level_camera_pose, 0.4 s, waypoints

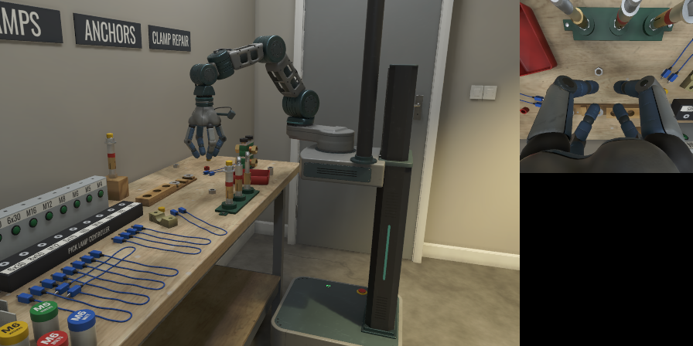R -182 300 1396, 1 100 0, -89 1 -46, 42, tips 0 -31 158, 31 0 158, 0 31 158, -30 0 157. Base. Camera 452, 0 26 97, 100 -1 0
R455575599501600500411501454042t500500500i500500500m500500500r500500500 B500500500

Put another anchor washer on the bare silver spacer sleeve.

R424594617500600500411500454043
